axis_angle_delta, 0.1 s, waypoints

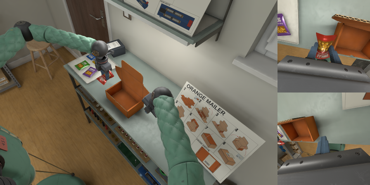R 737 -224 145, 1 38 -93, 0 -93 -38, 0. L 732 151 134, 0 1 -100, 0 -100 -1, 38. Base. Camera 334 -595 948, 43 47 -77, 74 -68 0

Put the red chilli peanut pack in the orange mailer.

right position: -0.1 0.0 0.0; rotation: -0.89 -0.45 -0.05 0.3
left position: -0.7 -10.1 0.2; rotation: 0.42 0.89 -0.15 0.4; gripper: 3.8
base: 0.0 0.0 0.0
